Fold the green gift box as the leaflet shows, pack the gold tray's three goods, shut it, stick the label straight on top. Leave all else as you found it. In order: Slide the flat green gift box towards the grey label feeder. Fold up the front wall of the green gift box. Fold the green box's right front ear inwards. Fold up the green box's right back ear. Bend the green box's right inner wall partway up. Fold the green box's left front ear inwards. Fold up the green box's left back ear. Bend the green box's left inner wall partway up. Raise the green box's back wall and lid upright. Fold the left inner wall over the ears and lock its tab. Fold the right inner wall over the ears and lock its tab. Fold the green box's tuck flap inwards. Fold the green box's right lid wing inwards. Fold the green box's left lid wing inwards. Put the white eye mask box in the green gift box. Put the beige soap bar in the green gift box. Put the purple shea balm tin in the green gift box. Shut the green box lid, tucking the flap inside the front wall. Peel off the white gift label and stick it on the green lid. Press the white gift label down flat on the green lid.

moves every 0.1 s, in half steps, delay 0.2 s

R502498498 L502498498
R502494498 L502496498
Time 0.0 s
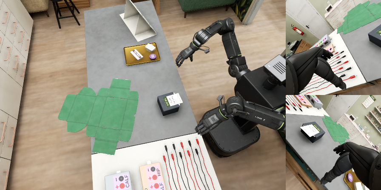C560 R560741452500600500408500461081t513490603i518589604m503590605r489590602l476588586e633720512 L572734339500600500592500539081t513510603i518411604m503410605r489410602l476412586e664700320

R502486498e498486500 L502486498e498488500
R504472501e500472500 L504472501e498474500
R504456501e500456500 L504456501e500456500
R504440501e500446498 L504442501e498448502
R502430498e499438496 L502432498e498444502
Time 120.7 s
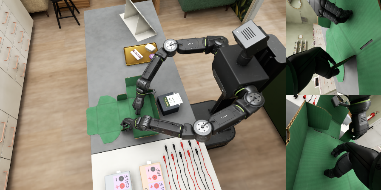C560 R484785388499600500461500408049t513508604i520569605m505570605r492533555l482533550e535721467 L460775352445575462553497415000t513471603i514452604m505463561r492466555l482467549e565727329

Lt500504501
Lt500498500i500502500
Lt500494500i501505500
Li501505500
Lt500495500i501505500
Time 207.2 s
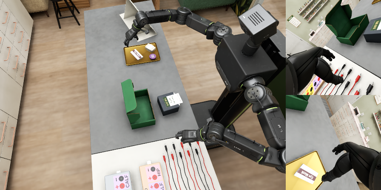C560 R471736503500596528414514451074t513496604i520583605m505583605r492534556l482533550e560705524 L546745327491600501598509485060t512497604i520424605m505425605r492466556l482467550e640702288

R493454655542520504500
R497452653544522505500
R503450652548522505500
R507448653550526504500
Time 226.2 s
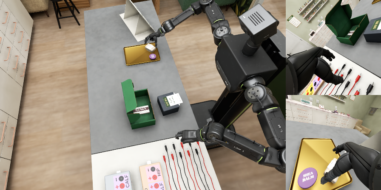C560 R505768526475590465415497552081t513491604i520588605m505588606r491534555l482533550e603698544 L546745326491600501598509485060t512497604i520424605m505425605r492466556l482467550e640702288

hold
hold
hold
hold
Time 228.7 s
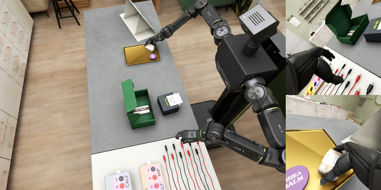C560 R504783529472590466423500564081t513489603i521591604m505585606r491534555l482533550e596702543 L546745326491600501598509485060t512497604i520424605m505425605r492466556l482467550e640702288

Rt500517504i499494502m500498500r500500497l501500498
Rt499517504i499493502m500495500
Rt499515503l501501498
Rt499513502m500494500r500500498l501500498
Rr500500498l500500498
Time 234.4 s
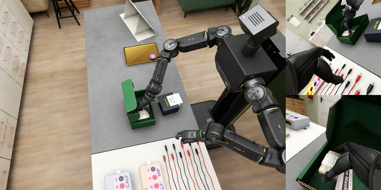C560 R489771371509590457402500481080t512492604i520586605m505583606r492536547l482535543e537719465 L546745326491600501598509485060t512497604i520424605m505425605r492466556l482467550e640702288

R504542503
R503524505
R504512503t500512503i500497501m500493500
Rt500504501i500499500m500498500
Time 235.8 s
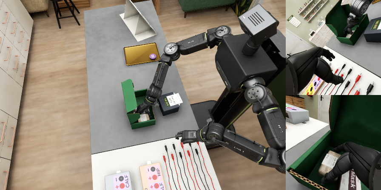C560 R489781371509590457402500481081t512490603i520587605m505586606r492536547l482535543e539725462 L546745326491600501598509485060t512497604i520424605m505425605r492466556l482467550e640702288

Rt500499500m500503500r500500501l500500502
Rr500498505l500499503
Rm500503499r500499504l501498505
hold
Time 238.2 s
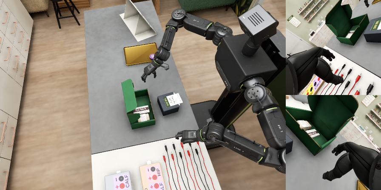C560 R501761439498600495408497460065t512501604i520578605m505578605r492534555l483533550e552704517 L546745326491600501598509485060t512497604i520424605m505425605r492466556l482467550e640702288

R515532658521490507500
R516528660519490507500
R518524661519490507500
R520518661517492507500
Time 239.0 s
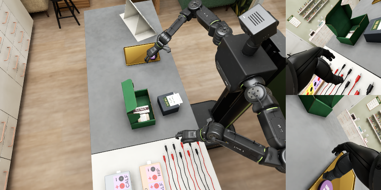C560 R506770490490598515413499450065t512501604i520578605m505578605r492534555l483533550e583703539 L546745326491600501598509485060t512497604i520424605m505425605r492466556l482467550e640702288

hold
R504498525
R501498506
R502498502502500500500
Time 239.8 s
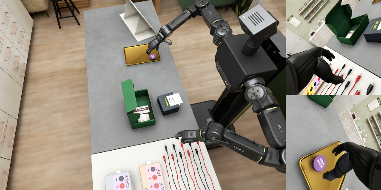C560 R508770507487597520414500448065t512501604i520578605m505578605r492534555l483533550e595702543 L546745326491600501598509485060t512497604i520424605m505425605r492466556l482467550e640702288

R509560497
R507564497
R507556497
R504544499
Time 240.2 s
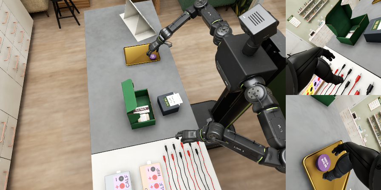C560 R509777507487597521414500448065t512501604i520578605m505578605r492534555l483533550e594703543 L546745326491600501598509485060t512497604i520424605m505425605r492466556l482467550e640702288

hold
R502512500
hold
Rt500504500i500497500m500497500
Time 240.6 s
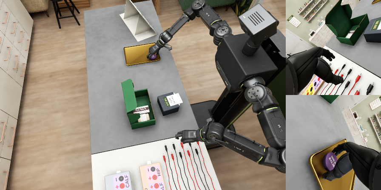C560 R509783507487597521415500448065t512501604i520578605m505578605r492534555l483533550e591704542 L546745326491600501598509485060t512497604i520424605m505425605r492466556l482467550e640702288

Rt500509500i500491500m500491500
Rt500502500i500499500m500498500
Rt500507500i500496500m500497500l500500499
R502500500t501511500i500494500m500495500r500500497l500500498
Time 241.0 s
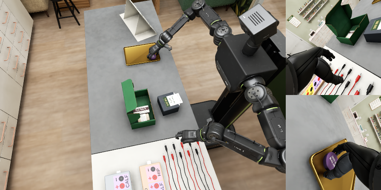C560 R509784507487597520414500448055t513506604i520573605m505573605r492534555l483533550e591704542 L546745326491600501598509485060t512497604i520424605m505425605r492466556l482467550e640702288

Rt501515499i499492500m500492499l500500498
Ri499492500l500500498
Rt500514499i499491500m500492499r500500498l500500498
Rr500500498
Rr500500498l500500498
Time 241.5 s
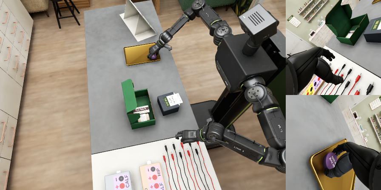C560 R509784507487597521414500448050t513509605i520572605m505572605r492534552l482533547e591704542 L546745326491600501598509485060t512497604i520424605m505425605r492466556l482467550e640702288

Rm500493499r500500498
hold
Rr500500498l500501498
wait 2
R502472500i500493499r499501499l500501499
R500442498
R492412485
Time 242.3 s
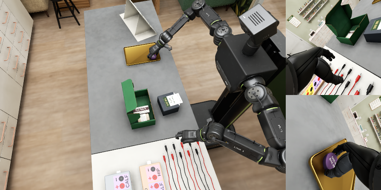C560 R509784507487597521414500448050t512509605i520571605m505571605r492534548l482534544e591704542 L546745326491600501598509485060t512497604i520424605m505425605r492466556l482467550e640702288

R483402465
R464414430500498500500t501515498i499493500r500501499
R445434395500496500500
R437450367500494500500e389498461
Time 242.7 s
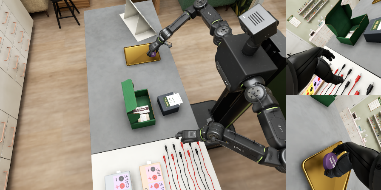C560 R508773505487597521414500448050t512509605i520571605m505571605r491535548l482535543e593702543 L546745327491600501598509485060t512497604i520424605m505425605r492466556l482467550e640702288

R440458351500494500500e378492449
R453460343500494500500
R466462339502494500500
R480464337500492500500
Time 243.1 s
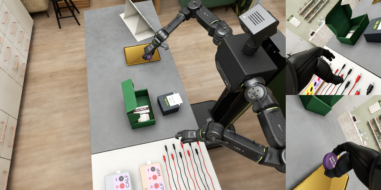C560 R499764487487597520416500446050t512509605i520571605m505571605r491536547l482535543e579702538 L546745326491600501599509485060t512497604i520424605m505425605r492466556l482467550e640702288

R491468335500492502500
R503472335500492502500e402492410
R511478332500492502500e408490401
R519484333500492500500e411492391
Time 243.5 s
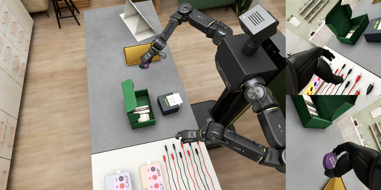C560 R494759461487597521418501443050t512509605i520571605m505571605r491536547l482535543e562701526 L546745326491600501598509485060t512497604i520424605m505425605r492466556l482467550e640702288

R521490333498492500500e419498383
R511500336498490500500e424502373
R494512339498490502500
R459526356500488502500
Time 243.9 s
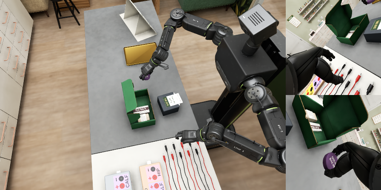C560 R496756435486597520420501440050t512509605i520571605m505571605r491536547l482535543e547700510 L546745326491600501598509485060t512497604i520424605m505425605r492466556l482467550e640702288

R431534378500490502500
R437530420498492502500
R460518459
R484506487498498502500
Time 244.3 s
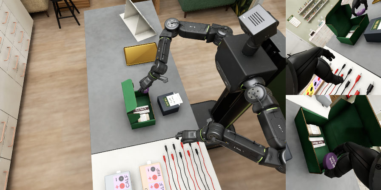C560 R491759411485597520424501435050t512509605i520571605m505571605r491536547l482535543e538702489 L546745326491600501598509485060t512497604i520424605m505425605r492466556l482467550e640702288

hold
hold
hold
R498524502
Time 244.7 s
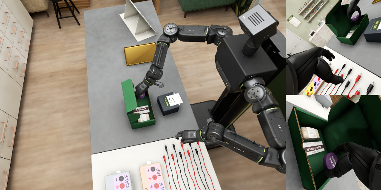C560 R486761405484597519425500434050t512509605i520571605m505571605r491536547l482535543e536704483 L546745326491600501598509485060t512497604i520424605m505425605r492466556l482467550e640702288

R497550504500498500500
R499574504e501536490
R499584504t502514499r500501500e502540486
R502582502
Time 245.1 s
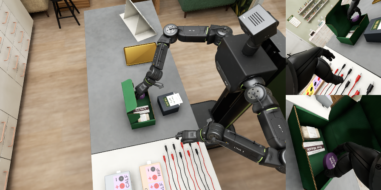C560 R486764405484597519425500434050t512509605i520571605m505571605r491536547l482535543e536706482 L546745326491600501598509485060t512497604i520424605m505425605r492466556l482467550e640702288

R502576502
R502562502
R502546502
R504528503
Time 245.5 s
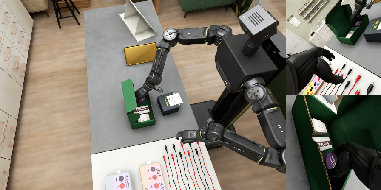C560 R486777405484597519425501433050t513509605i520571605m505571605r492536547l482535543e537712480 L546745326491600501598509485060t512497604i520424605m505425605r492466556l482467550e640702288

Rt500511499i500495500m500495499
Rt500504500i500498500m500498500
Rt500499500i500501500m500501500
Rt500499500i500501500m500501500
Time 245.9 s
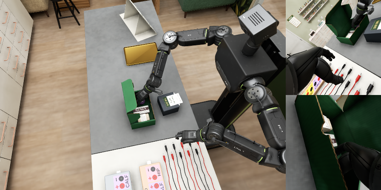C560 R486784405484597519425501433050t513509605i520571605m505571605r492536547l482535543e537716479 L546745326491600501598509485060t512497604i520424605m505425605r492466556l482467550e640702288

Rt500498500i500502500m500502500
Rt500498500i500503500m500503500
Rt500495500i500504500m500504500r500499501l500499501
Rr500500503l500500502
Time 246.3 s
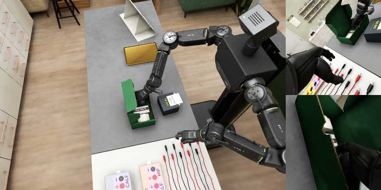C560 R486784405484597519425500433054t513506605i520573605m505573605r492536547l482535543e537716479 L546745326491600501598509485060t512497604i520424605m505425605r492466556l482467550e640702288

Rr500499504l500499504
Rt499499500l500499502
Rr500498504l501498503
Rr500499504l501499503
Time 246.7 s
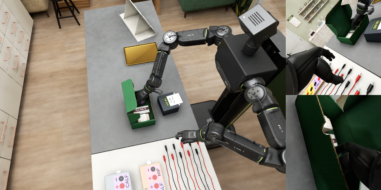C560 R486784405484597519425500433062t513502605i520577605m505576605r492536550l481534545e537716479 L546745326491600501598509485060t512497604i520424605m505425605r492466556l482467550e640702288

Rr500499503
Rr500500502
Rl500500501
hold
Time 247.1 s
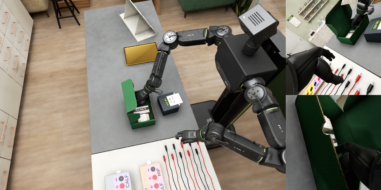C560 R486784405484597519425500433062t512502605i520577605m505576605r492534555l482533549e537716479 L546745326491600501598509485060t512497604i520424605m505425605r492466556l482467550e640702288

hold
R500476502
R497450504
R497424504e494456511
R499406504
R501394504
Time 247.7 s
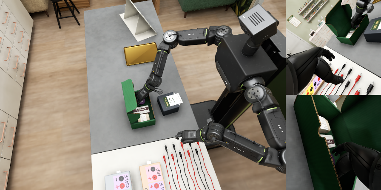C560 R485780405484597519425500433062t512502605i520577605m505576605r492534555l482533550e537714480 L546745326491600501598509485060t512497604i520424605m505425605r492466556l482467550e640702288

R502386502
R502382502
R502386502e501440506
R501414504
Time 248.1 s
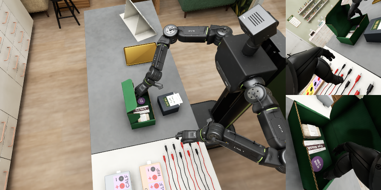C560 R485763406484597518425500433062t512502605i520577605m505576605r492534555l482533550e536706482 L546745326491600501598509485060t512497604i520424605m505425605r492466556l482467550e640702288

R502450502
hold
hold
hold
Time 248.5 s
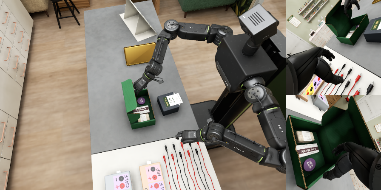C560 R485751406484597519425500433062t512502605i520577605m505576605r492534555l482533550e536698484 L546745326491600501598509485060t512497604i520424605m505425605r492466556l482467550e640702288

hold
B500501500
B499508496
B499520488
B498534479
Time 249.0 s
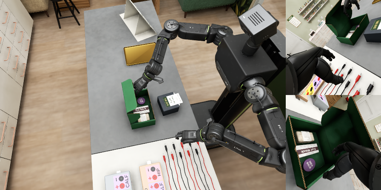C560 R485750406484597519425500433062t512502605i520577605m505576605r492534555l482533550e536698483 L546745326491600501598509485060t512497604i520424605m505425605r492466556l482467550e640702288

B498546473
B497553470
B497556468
B497555468
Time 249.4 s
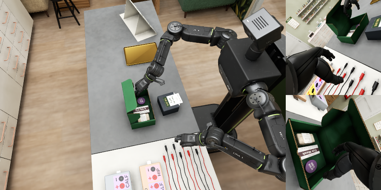C560 R488750402485597519422500437062t512502605i520577605m505576605r492534555l482533550e543698476 L544745320491600501598509480060t512497604i520424605m505425605r492466556l482467550e637701276

B498549471
B498539477
B499526484
B499512493
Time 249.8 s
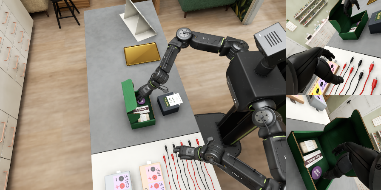C560 R492750393487597521417501445062t512502605i520577605m505576605r492534555l482533550e554698463 L541745305491600503595509471060t512497604i520424605m505425605r492466556l482467550e629702255

hold
hold
hold
hold
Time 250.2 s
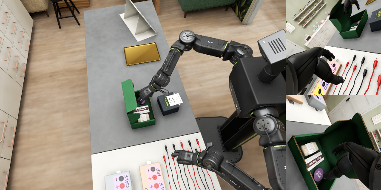C560 R493750391487597521415501447062t512502605i520577605m505576605r492534555l482533550e557698459 L540745302491600503594509469060t512497604i520424605m505425605r492466556l482467550e626702248

hold
hold
hold
hold
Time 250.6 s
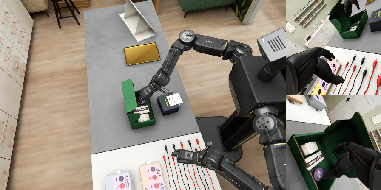C560 R493750391487597521415501447062t512502605i520577605m505576605r492534555l482533550e557698459 L540745302491600503595509469060t512497604i520424605m505425605r492466556l482467550e626702249

R519460523496504501500t500495500i500506500m500506500
R536422540491510503500t500489499i500508500m500512500
R552390556487514506500t500489499i499508500m500512500
R557378561483518506500i500506500
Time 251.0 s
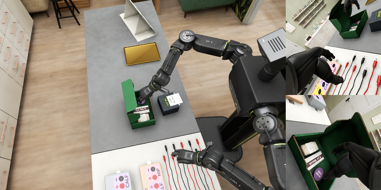C560 R494750391487597521415500447065t512501605i520578605m505578605r492534555l482533550e557698459 L540745302491600503595509469060t512497604i520424605m505425605r492466556l482467550e626702249

R550370558479522507500i500504499e548452570
R531372549474528508500e541456553
R484396524472530508500e518464517
R433428500472530508500
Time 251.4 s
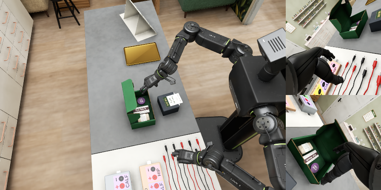C560 R501732400485598514411493455081t512490603i520587605m505589605r492534555l482533550e564691471 L540745302491600503595509469060t512497604i520424605m505425605r492466556l482467550e626701249

R392464478477526507500
R372490464481520505500
R365506459485516506500
R370514462489512506500
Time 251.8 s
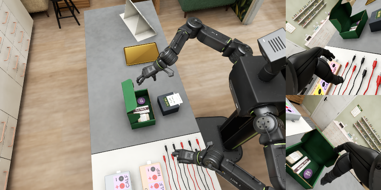C560 R494718401483598502405484472081t512490603i520588605m505590605r492534555l482533550e564687471 L540745302491600503595509469060t512497604i520424605m505425605r492466556l482467550e626702249

R405512473
R448510486495504505500
R481504495497502504500
hold
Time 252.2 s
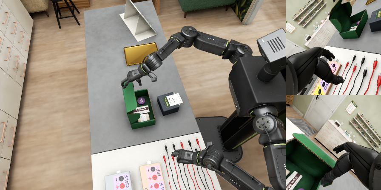C560 R474719395481598497404481480081t512490603i520588605m505590605r492534555l482533550e557690456 L540745302491600503595509469060t512497604i520424605m505425605r492466556l482467550e626702249

hold
hold
hold
hold
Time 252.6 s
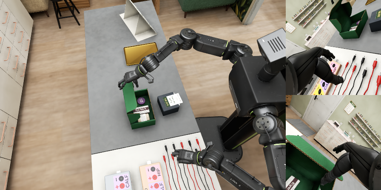C560 R471720394480598496404479481081t512490603i520588605m505590605r492534555l482533550e556691454 L540745302491600503595509469060t512497604i520424605m505425605r492466556l482467550e626702249

R500520502e497504495
R498542502e498514498
R496558501
R496562499
R498562500
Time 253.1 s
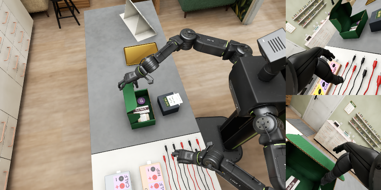C560 R471723394480598496404479481081t512490603i520588605m505590605r492534555l482533550e556691454 L540745302491600503595509469060t512497604i520424605m505425605r492466556l482467550e626702249

R504560503
R521544505
R539528510
R553516512
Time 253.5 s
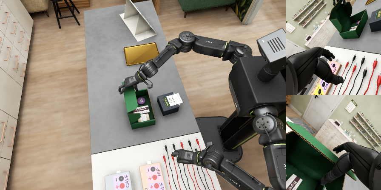C560 R470732393480598496404479481081t512490603i520588605m505590605r492534555l482533550e555696454 L540745302491600503595509469060t512497604i520424605m505425605r492466556l482467550e626702249

R558510515
R562510516t501500500r500499501e518498543
R560510515
R555512512
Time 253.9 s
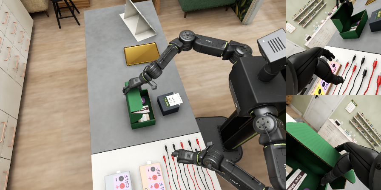C560 R477736395479598496404479481081t512490603i520590604m505590605r492534555l482533550e557698459 L540745302491600503595509469060t512497604i520424605m505425605r492466556l482467550e626702249

R547514511
R541516510r500501500
R537518508
R535520507
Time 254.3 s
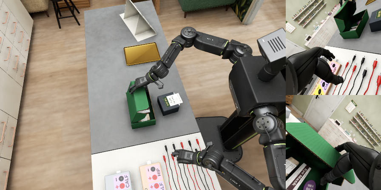C560 R485738396479598496404479481081t513490603i520590604m505590605r492533556l482533550e560698466 L540745302491600503595509469060t512497604i520424605m505425605r492466556l482467550e626702249

R533522507t499500500
R533524509
R533524509500500498500
R527518506501500490500i500498501
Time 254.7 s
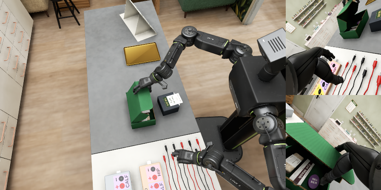C560 R490741397479598496404479481081t513489603i520590604m505590605r492534556l482533550e562699469 L540745302491600503595509469060t512497604i520424605m505425605r492466556l482467550e626702249

R519510505505500483500
R514504504506500475500
R508500503506500473500t500504501i500494502m501495500e491478482
R504500503503500478500t500505502m501493501
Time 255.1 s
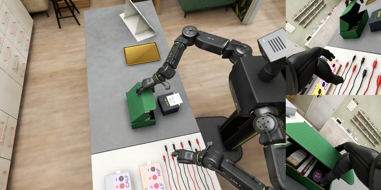C560 R495744398482598496404482481081t512488603i520591604m505592605r492534556l482533550e563701471 L540745302491600503595509469060t512497604i520424605m505425605r492466556l482467550e626702249

R500502502502500486500t500512503m500494501
R498504502t500514504m500493502r500500499l500500499
R496506501r500500498
R494506501501500494500t500511503i499492503m500491502l500500498
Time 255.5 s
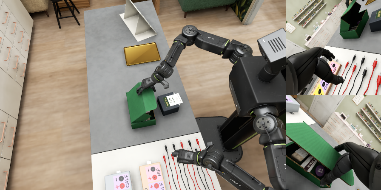C560 R496743399493600498402493481081t512489603i520591603m505592604r492534556l482533550e562698469 L540745302491600503595509469060t512497604i520424605m505425605r492466556l482467550e626702249

R492508501t500510502r500500498
R492510501
R492510501
R492510501
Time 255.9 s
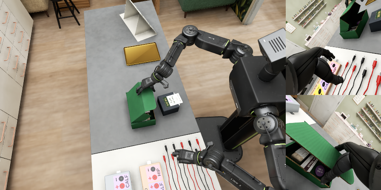C560 R495743398493600498402493481081t512491604i520593603m505594604r492534554l482533548e562698468 L540745302491600503595509469060t512497604i520424605m505425605r492466556l482467550e626702249

R492512501503500492500
R492512501
R492512501
R492514501
